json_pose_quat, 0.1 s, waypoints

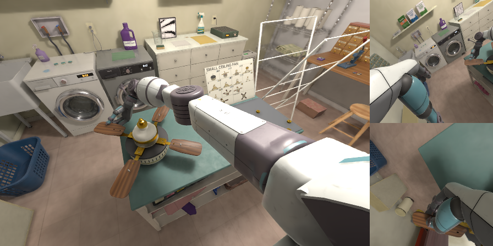R 814 117 120, -47 88 -5, 2 -5 -100, 0, tips 21 47 152, 34 67 154, 9 67 154. L 454 477 558, 0 0 -100, -100 0 0, 119, tips 21 14 152, 30 -130 154, 6 -130 154. Base. Head -25 46. Camera 150 -34 685, 63 -29 -72, -42 -91 0
{"right": {"position": [0.814, 0.117, 0.120], "rotation": [0.668, -0.703, -0.175, 0.170], "gripper": 0.000, "thumb": [0.021, 0.047, 0.152], "index": [0.034, 0.067, 0.154], "middle": [0.009, 0.067, 0.154]}, "left": {"position": [0.454, 0.477, 0.558], "rotation": [0.001, -0.707, 0.707, -0.001], "gripper": 0.119, "thumb": [0.021, 0.014, 0.152], "index": [0.030, -0.130, 0.154], "middle": [0.006, -0.130, 0.154]}, "base": [0.000, 0.000, 0.000], "head": [-0.437, 0.804]}

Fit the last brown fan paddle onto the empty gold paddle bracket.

{"right": {"position": [0.814, 0.117, 0.116], "rotation": [0.666, -0.705, -0.174, 0.172], "thumb": [0.023, 0.062, 0.147], "index": [0.032, 0.059, 0.152], "middle": [0.008, 0.060, 0.151]}, "left": {"rotation": [0.001, -0.707, 0.707, 0.000]}, "base": [0.000, -0.001, 0.001], "head": [-0.425, 0.802]}
